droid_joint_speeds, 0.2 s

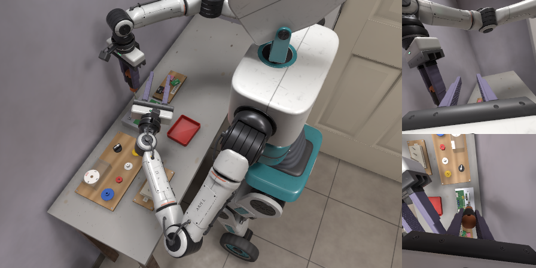R joints 97 -10 -86 50 91 -95 -16, 527 83 987, 5 1 -100, 97 -24 5, 33. L joints 9 49 -27 122 -55 28 -84, 430 46 1018, 37 -93 5, -91 -37 -20, 46. Torso joints 346. Base. Camera -59 656 1887, 25 -47 -85, -88 -47 -1

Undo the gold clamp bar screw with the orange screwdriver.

[-0.03, 0.03, 0.05, 0.06, -0.07, -0.01, -1.00, 1.00, 0.00, 0.00, 0.00, 0.00, 0.00, 0.00, 0.00, 0.64, 0.000, 0.000, 0.000, 0.00]
